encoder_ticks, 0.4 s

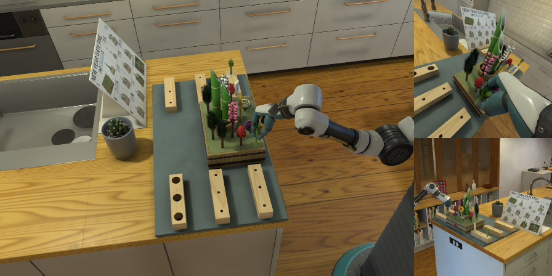R joints 43 -8 80 -30 -88 59, 639 -226 178, 27 18 -94, 54 -84 0, 0, tips 15 38 124, 24 54 126, 6 50 123, -10 43 56, -22 41 51. Torso joints 448. Base. Camera 773 577 1054, 3 -67 -74, -100 2 -6
2540,1953,2956,1711,1048,2719,0,15,38,124,24,54,126,6,50,123,-10,43,56,-22,41,51,448,0,0,2048

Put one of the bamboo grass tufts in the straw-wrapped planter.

2577,1944,2866,1600,1007,2907,0,17,44,122,22,48,123,6,50,123,-10,43,56,-21,41,52,448,0,0,2048
